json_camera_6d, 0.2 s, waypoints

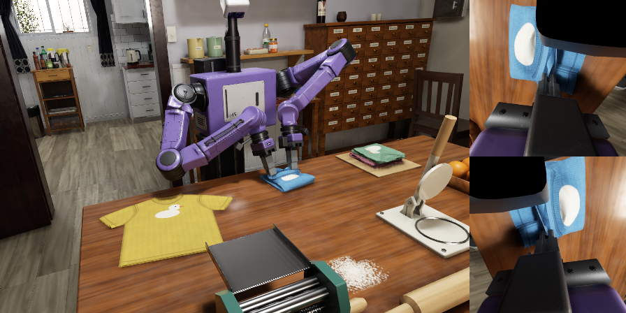R 135 58 1213, 32 94 11, 44 -4 -90, 4. L 223 38 1259, 9 100 0, -44 4 90, 5. Base. Camera 531, -5 -93 -35
{"right": {"position": [0.135, 0.058, 1.213], "rotation": [0.839, -0.339, 0.425, 0.438, -0.041, -0.898], "gripper": 0.004}, "left": {"position": [0.223, 0.038, 1.259], "rotation": [-0.893, 0.079, -0.444, -0.442, 0.041, 0.896], "gripper": 0.005}, "base": [0.000, 0.000, 0.000]}

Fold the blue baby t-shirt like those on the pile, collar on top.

{"right": {"position": [0.134, 0.059, 1.216], "rotation": [0.840, -0.336, 0.427, 0.439, -0.043, -0.897], "gripper": 0.000}, "left": {"position": [0.222, 0.040, 1.261], "rotation": [-0.893, 0.080, -0.444, -0.441, 0.045, 0.896], "gripper": 0.000}, "base": [0.000, 0.000, 0.001]}
